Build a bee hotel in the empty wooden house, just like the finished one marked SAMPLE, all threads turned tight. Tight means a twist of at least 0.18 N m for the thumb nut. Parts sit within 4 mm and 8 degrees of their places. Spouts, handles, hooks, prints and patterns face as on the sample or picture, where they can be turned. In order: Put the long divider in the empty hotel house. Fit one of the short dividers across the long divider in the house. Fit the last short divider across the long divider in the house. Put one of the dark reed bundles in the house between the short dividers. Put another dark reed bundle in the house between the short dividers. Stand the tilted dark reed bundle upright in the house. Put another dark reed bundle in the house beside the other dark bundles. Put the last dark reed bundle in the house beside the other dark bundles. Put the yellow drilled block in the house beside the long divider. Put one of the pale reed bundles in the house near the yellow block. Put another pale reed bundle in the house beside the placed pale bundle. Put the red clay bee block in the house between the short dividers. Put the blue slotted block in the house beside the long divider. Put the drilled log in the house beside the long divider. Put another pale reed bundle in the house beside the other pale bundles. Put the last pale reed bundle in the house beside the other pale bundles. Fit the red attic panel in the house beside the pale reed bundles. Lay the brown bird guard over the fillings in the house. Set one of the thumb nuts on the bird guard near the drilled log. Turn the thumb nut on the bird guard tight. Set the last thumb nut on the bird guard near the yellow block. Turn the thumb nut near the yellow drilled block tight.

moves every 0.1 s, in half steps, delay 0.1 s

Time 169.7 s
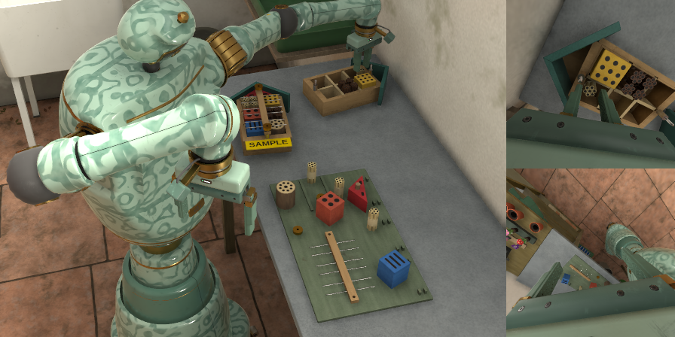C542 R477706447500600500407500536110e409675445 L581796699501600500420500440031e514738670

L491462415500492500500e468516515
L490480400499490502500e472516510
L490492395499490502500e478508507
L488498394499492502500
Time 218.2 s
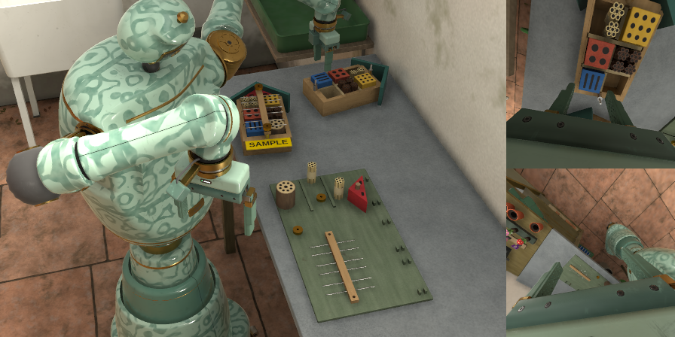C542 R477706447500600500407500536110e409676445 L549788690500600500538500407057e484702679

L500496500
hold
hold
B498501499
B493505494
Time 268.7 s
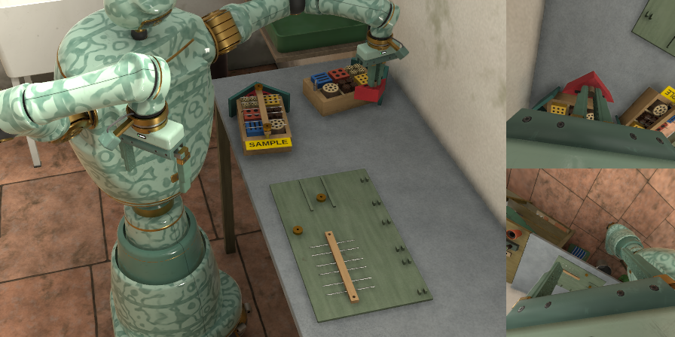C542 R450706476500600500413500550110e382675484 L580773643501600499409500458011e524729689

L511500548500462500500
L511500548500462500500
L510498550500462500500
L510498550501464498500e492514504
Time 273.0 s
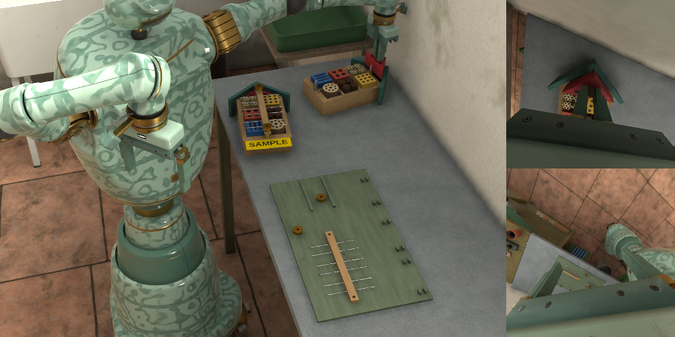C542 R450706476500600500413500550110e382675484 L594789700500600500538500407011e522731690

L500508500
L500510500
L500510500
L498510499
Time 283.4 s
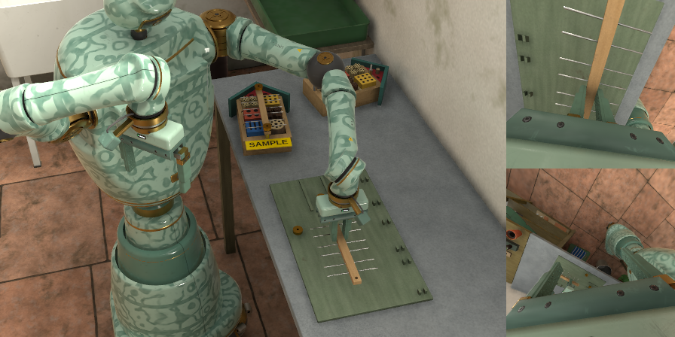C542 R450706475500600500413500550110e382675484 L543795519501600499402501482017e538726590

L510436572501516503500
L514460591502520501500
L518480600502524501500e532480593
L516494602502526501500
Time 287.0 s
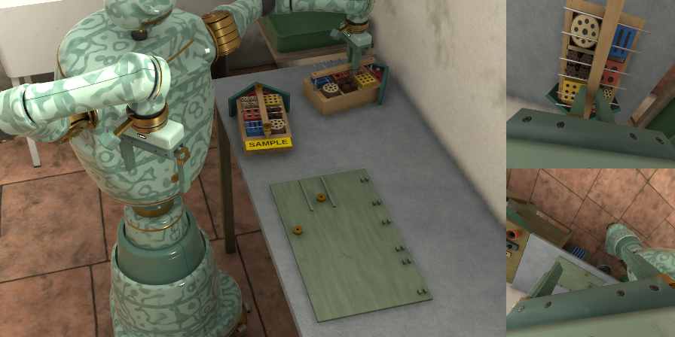C542 R450706476500600500413500550110e382676483 L572791692501600500462501592017e500738702

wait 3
L500500500
hold
hold
L500498500
hold
L503502499
L504508501
L503510499
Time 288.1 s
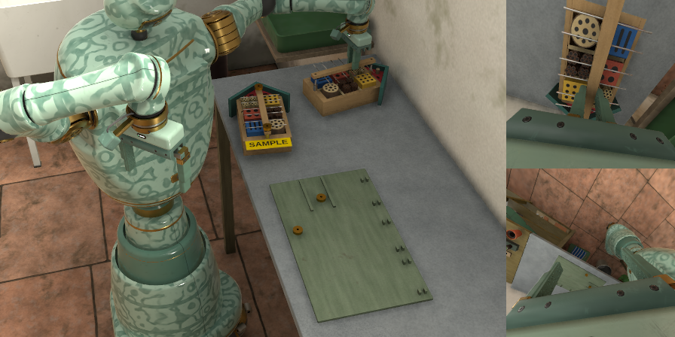C542 R450706476500600500413500550110e382676483 L573791692501600500462501592017e501738702

L500508500
L497508501
L497508501
L500508500
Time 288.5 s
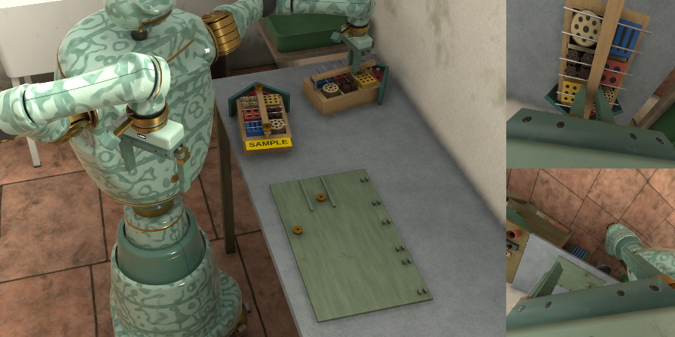C542 R450706476500600500413500550110e382676483 L573793692501600500462501592017e501739702

L500510500
L500510500
L500508500
L500508500
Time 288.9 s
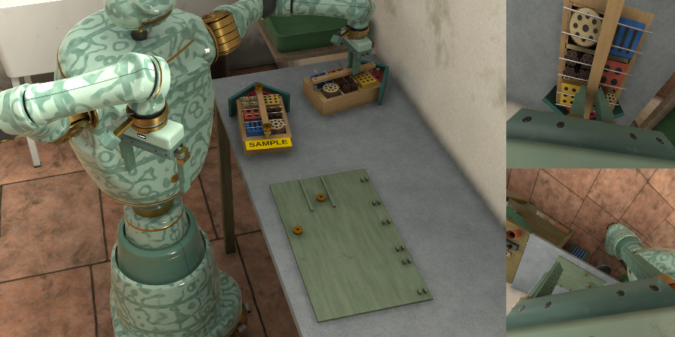C542 R450706476500600500413500550110e382676483 L573795692501600500462501592017e501740702

L500508500
L497510501
L498508499
L500504500
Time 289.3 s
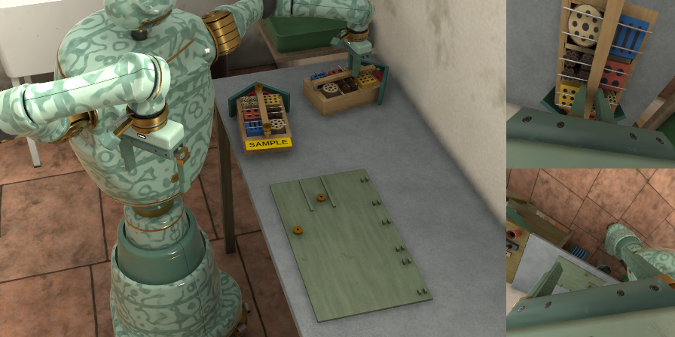C542 R450706476500600500413500550110e382676483 L573798692501600500462500592017e501740702

hold
hold
L500500500
hold
hold
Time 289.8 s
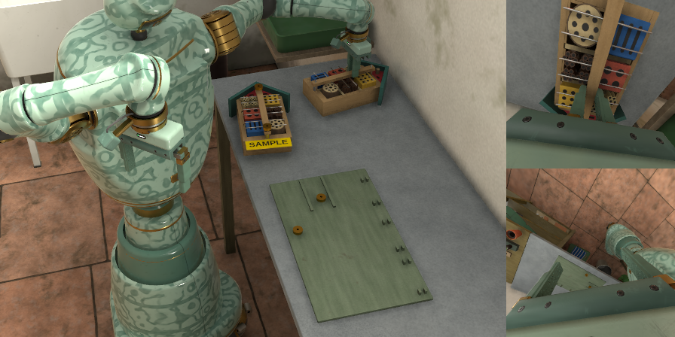C542 R450706476500600500413500550110e382676483 L573798692501600500462501592017e501740702

hold
L500500500500500500513
hold
hold
hold
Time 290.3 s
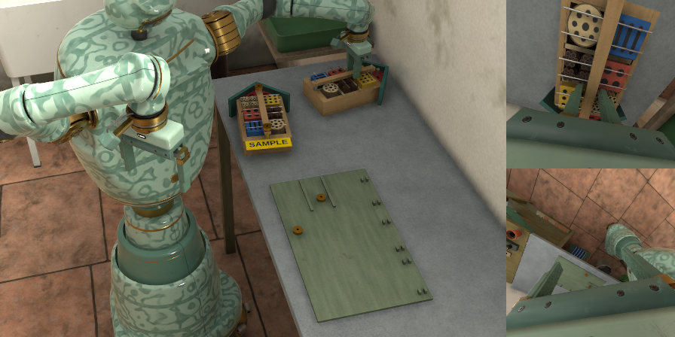C542 R450706476500600500413500550110e382676483 L573798692501600500462501592030e501740702

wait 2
L500488500
L498476496502500501511
L493460478
L487450458
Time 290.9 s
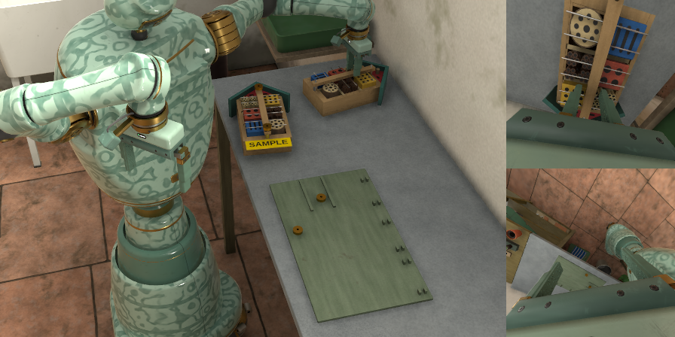C542 R450706476500600500413500550110e382676483 L573794691500600500462500592041e501739702

L480458432500502500500e498486503
L475476411e502490501
L473490403499502502500e511488498
L471496402499504502500e518486495
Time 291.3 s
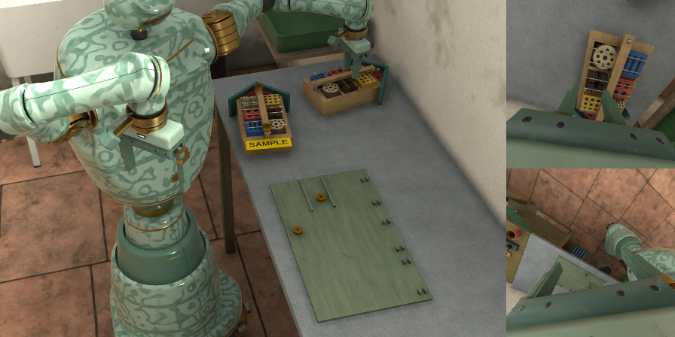C542 R449706476500600500413500550110e382676483 L568787675501600501463500593041e501735703

L472498400e522488493
L470500401497502501500e529486488
L470500401e538486482
L472502400499502502500e546486478
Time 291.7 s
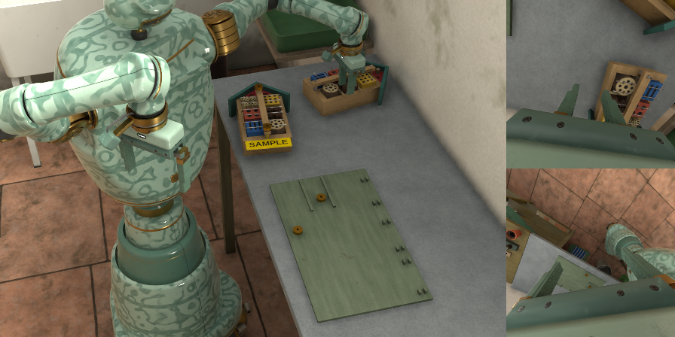C542 R450706476500600500413500550110e382676483 L562787653501600500465500594041e506732701

R500500500 L472500400499504502500e553484470
L472500400e558482464
L471500402498502499500e559482458
L471500402498502499500
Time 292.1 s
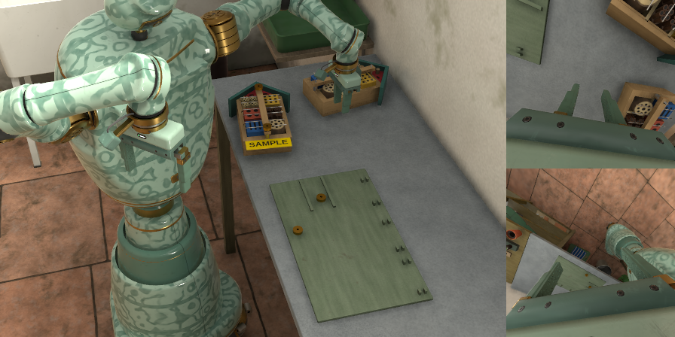C542 R450706476500600500413500550110e382676483 L556787631500600500466500594041e517729695

L472500400499502502500
L472500400499502502500
L471498402498504499500
L473498403
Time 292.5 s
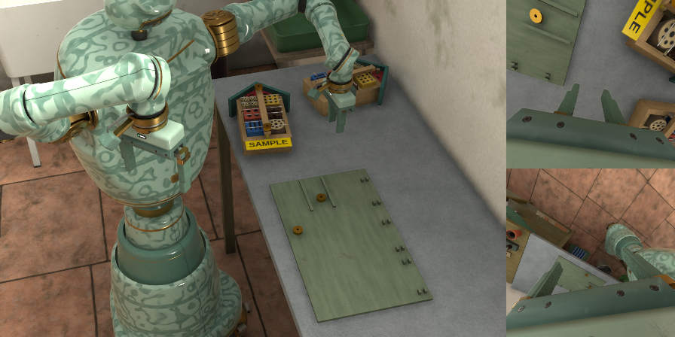C542 R450706476500600500413500550110e382676483 L550787609500600500468500595041e532724681

L473500403e554478411
L474500401499502502500e548476405
L474502401499504502500e541482402
L474510406498504499500e532490401
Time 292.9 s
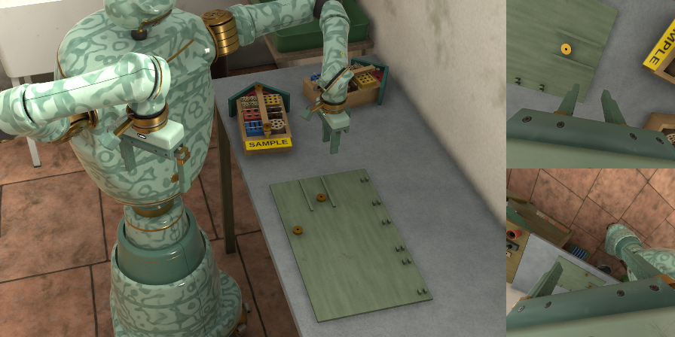C542 R450706476500600500413500550110e382676483 L543787587500600500470500595041e544720662

L476520420
L483532438
L489542455
L494550472
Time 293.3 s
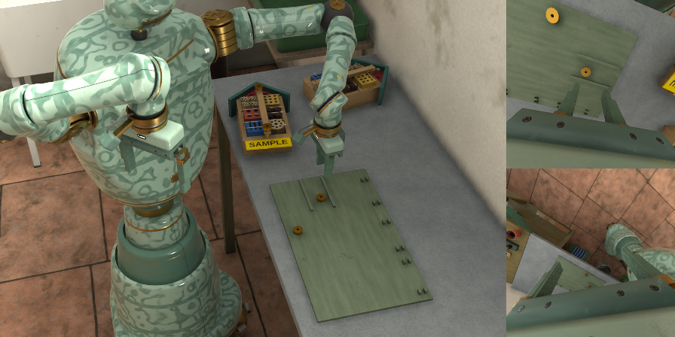C542 R450706476500600500413500550110e382676483 L538793571500600500471500596041e549719642

L497554486
L499554494
L500544500
L502530501500502500500
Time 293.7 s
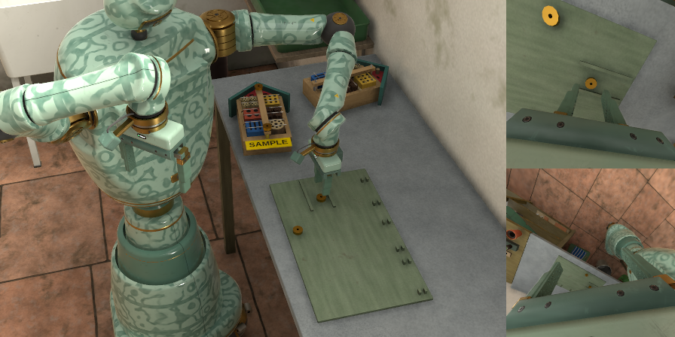C542 R450706476500600500413500550110e382676483 L538805568500600500471500596041e550725636

L502516501
hold
hold
hold
hold
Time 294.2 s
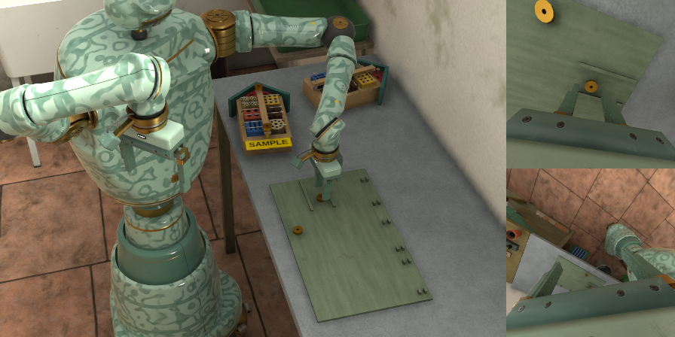C542 R450706476500600500413500550110e382676483 L538808568500600500472500596041e550727635

L497512501
L496524502498500499500
L499526502
L499524502
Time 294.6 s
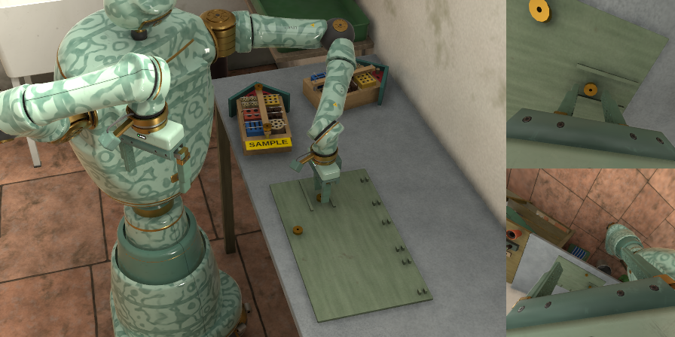C542 R450706476500600500413500550110e382676483 L537811568500600500472501596041e550729635

L499514502
L500504500
hold
L500498500500500500475
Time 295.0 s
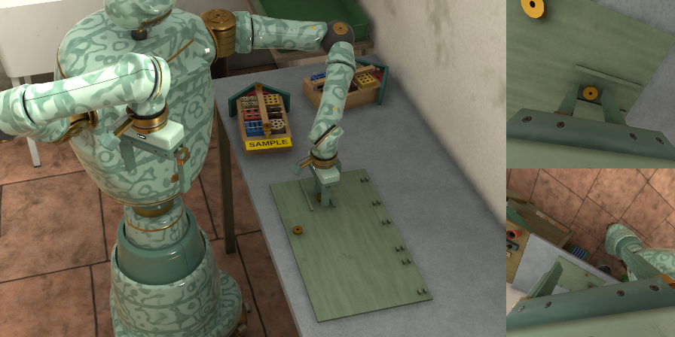C542 R450706476500600500413500550110e382676483 L538814568501600499472501596041e549731634

hold
hold
hold
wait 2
L497486501
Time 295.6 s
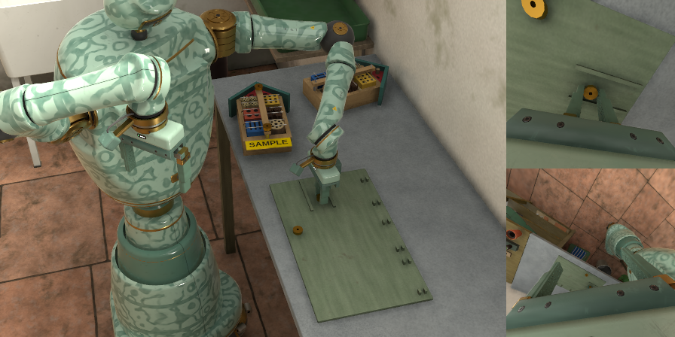C542 R450706476500600500413500550110e382676483 L538814568500600499472501596024e549731634

L497470501
L500442500
L501418503
L501404510e499448523
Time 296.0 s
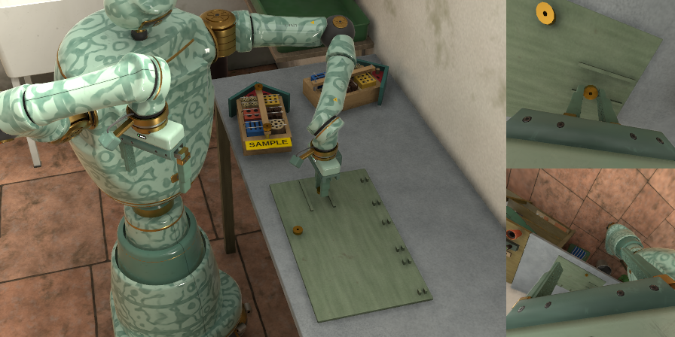C542 R450706476500600500413500550110e382676483 L538805568501600499472501596024e550727636

L500404519502498501500e496448531
L500422533502490501500e494462546
L500446550502482501500e490476556
L501466568502474501500
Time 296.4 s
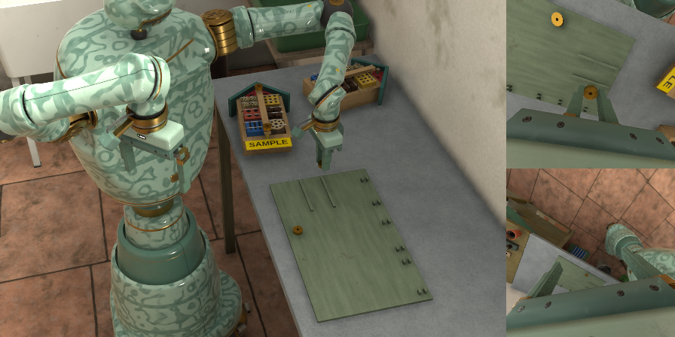C542 R449706476500600500413500550110e382676483 L538786574501600499467501594024e549717643

L502480580500466500500
L503490590500462500500
L503496600502462501500
L503500605502462501500
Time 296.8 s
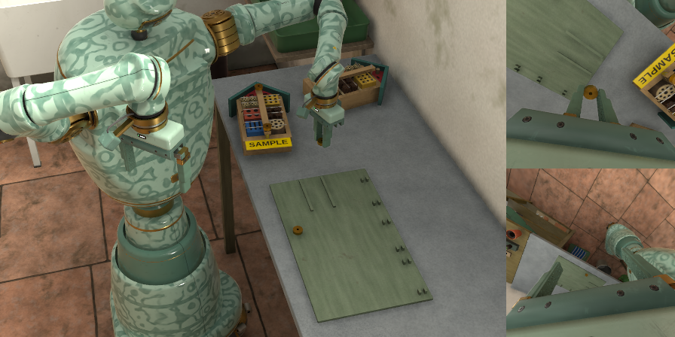C542 R450706476500600500413500550110e382676483 L539782592501600499445502583024e543717662

L503500605502462501500
L503500605502462501500
L503500605502462501500
L503502605502462501500e408544578
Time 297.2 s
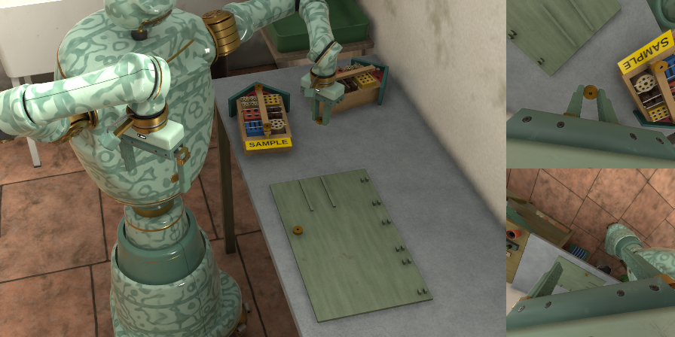C542 R450706476500600500413500550110e382676483 L540782614501600499423501564024e529725684

L503502605502460501500
L503500605503460499500
L503500605503462499500
L503500605502462501500e406524536
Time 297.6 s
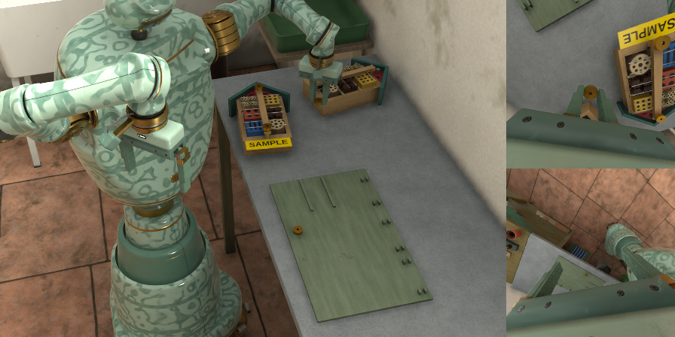C542 R450706476500600500413500550110e382676483 L541782637501600499408501539024e508733700

L504500606502462501500
L504502603502462501500
L503502600503462499500e428512515
L503504590503462499500
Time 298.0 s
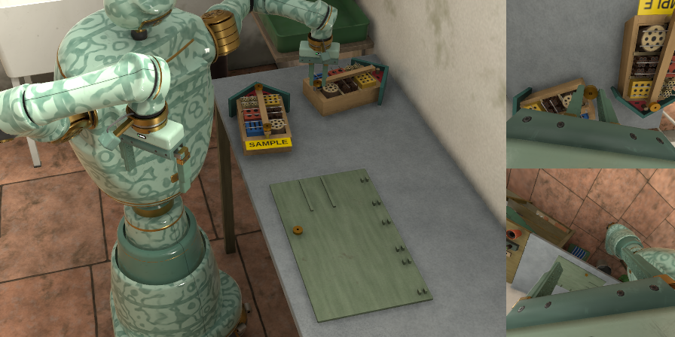C542 R450706476500600500413500550110e382676483 L542782659500600499401500512024e489737706

L502510580500462500500
L502518569500472500500
L501524556503484499500e476522496
L501526534503494499500
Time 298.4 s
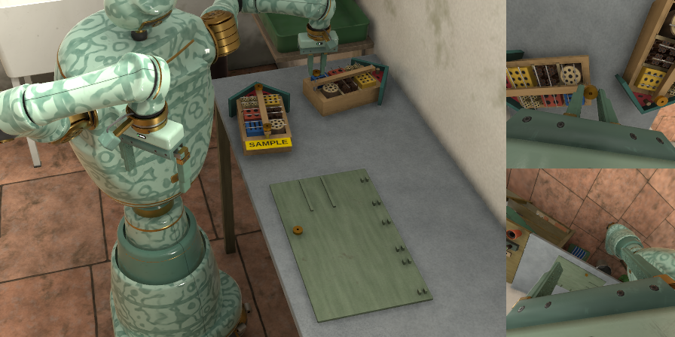C542 R449706476500600500413500550110e382676483 L542786676500600499401500489024e478739707

L500526514
L499516504
hold
hold
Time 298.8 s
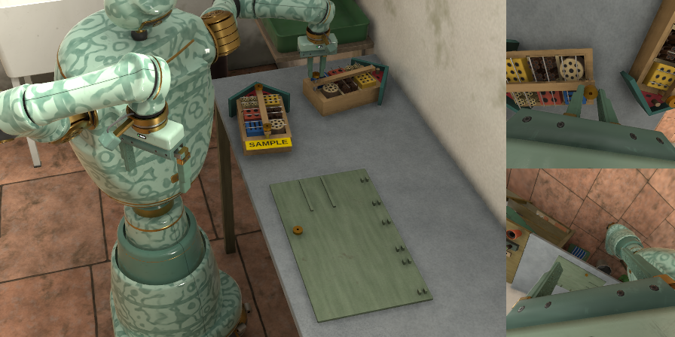C542 R450706476500600500413500550110e382676483 L542790679501600500401501487024e475744707

hold
hold
hold
L500500500
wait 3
L500500500
L501504503
L501508503
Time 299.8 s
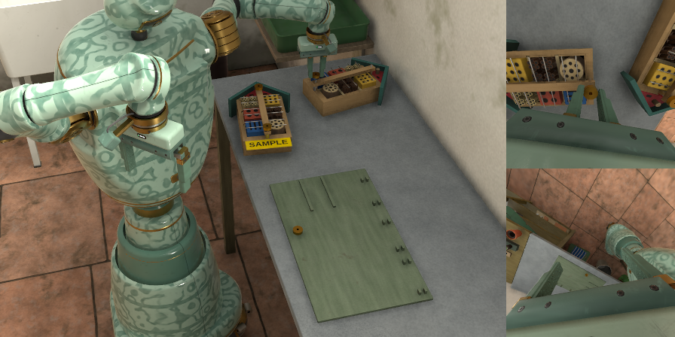C542 R450706476500600500413500550110e382676483 L543790679501600500401501487024e475744707

L500510500
L498510499
L498510499
L500508500
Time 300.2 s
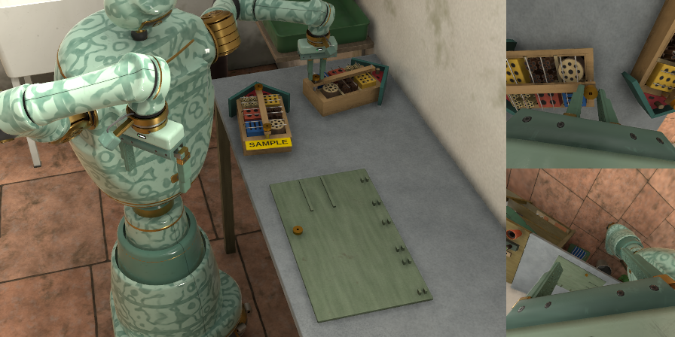C542 R450706476500600500413500550110e382676483 L543793679501600500401501487024e475745706

L499508502e498512496
L500506500
L500500500
hold
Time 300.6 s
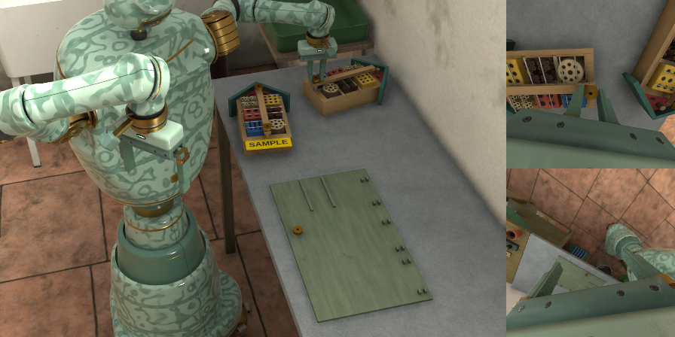C542 R449706476500600500413500550110e382676483 L543793679501600500401501487024e475746706

hold
hold
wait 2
L500500500500540500500
L500500500500582500500e500522493
